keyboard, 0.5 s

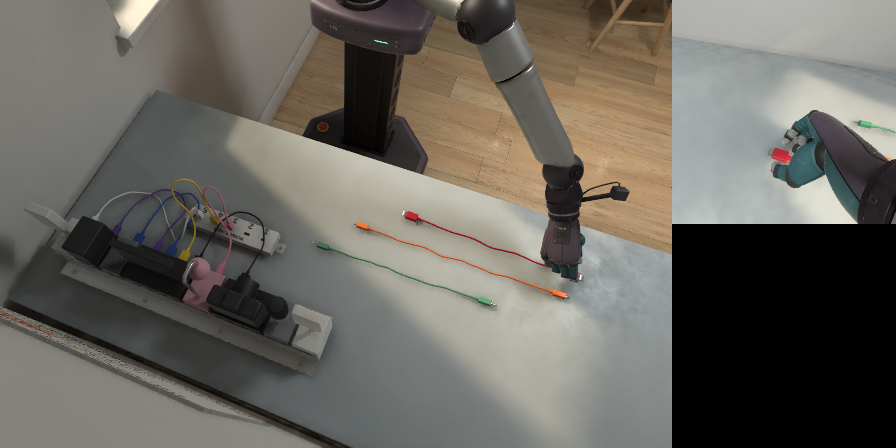R 520 986 351, 49 85 -21, -39 0 -92, 16, tips 15 25 124, 15 68 125, 6 43 74, -10 40 66, -21 39 60. Base. Camera 1797, -1 90 43, 100 1 0

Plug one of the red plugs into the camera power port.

> f11 s2
